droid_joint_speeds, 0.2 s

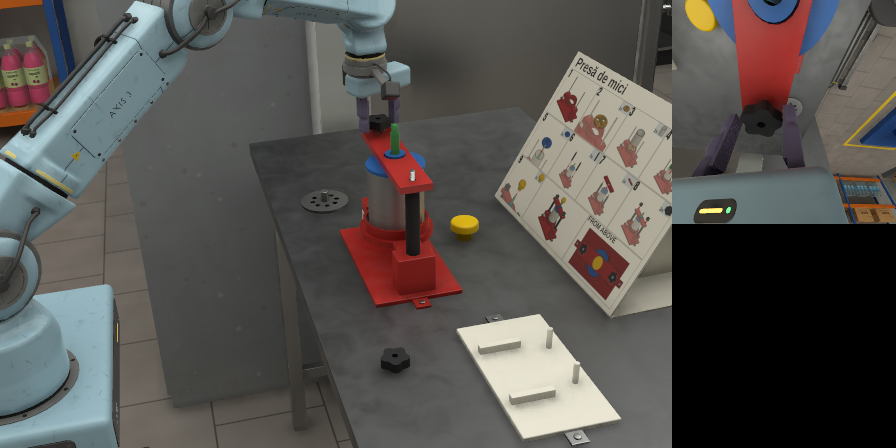R joints -31 49 1 59 -25 85 -106, 618 336 208, -1 0 -100, -92 -39 1, 50. Torso joints 530. Base. Camera 309 -951 736, 17 87 -47, 97 -22 -5

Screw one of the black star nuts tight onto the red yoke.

[0.19, -0.02, 0.28, 0.02, -0.22, -0.04, -1.78, 0.30, -0.006, 0.000, 0.000, 0.00]
